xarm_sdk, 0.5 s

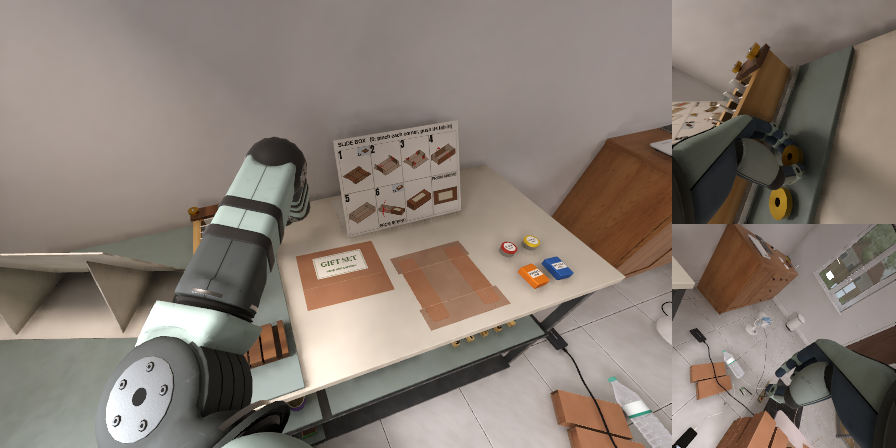R 688 -418 214, 9 -5 -100, 89 -44 10, 6, tips 13 26 105, 13 52 106, 5 37 62, -8 34 55. L 372 595 27, 0 0 -100, 49 -87 0, 23, tips 13 -21 104, 20 -56 105, 5 -56 105, -8 -34 51. Base. Head 42 45. Camera 116 56 683, 52 48 -71, 68 -74 0
right.set_servo_cartesian([688.5, -418.1, 214.3, 174.3, 0.3, 63.5])
right.set_gripper_position(64)
right.move_thumb(12.6, 25.8, 104.8)
right.move_index(12.8, 52.3, 105.5)
right.move_middle(5.1, 36.6, 62.4)
right.move_ring(-8.4, 33.8, 55.2)
left.set_servo_cartesian([371.7, 595.0, 26.6, -179.9, 0.2, 29.6])
left.set_gripper_position(240)
left.move_thumb(13.4, -20.7, 104.0)
left.move_index(19.7, -56.0, 105.0)
left.move_middle(5.4, -56.2, 105.3)
left.move_ring(-8.3, -34.1, 50.9)
base.move(0.0, 0.0, 0.0)
head.move(42.5, 44.9)

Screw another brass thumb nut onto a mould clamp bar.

right.set_gripper_position(66)
right.move_thumb(12.4, 25.3, 104.3)
right.move_index(13.0, 53.0, 104.8)
right.move_middle(4.7, 36.9, 61.7)
right.move_ring(-8.4, 33.8, 54.6)
left.set_servo_cartesian([358.8, 573.3, 67.0, -180.0, 0.3, 42.2])
left.set_gripper_position(85)
left.move_thumb(13.4, -29.7, 102.0)
left.move_index(19.1, -52.9, 104.3)
left.move_middle(5.3, -51.2, 104.0)
left.move_ring(-8.3, -35.1, 47.2)
head.move(42.4, 44.9)
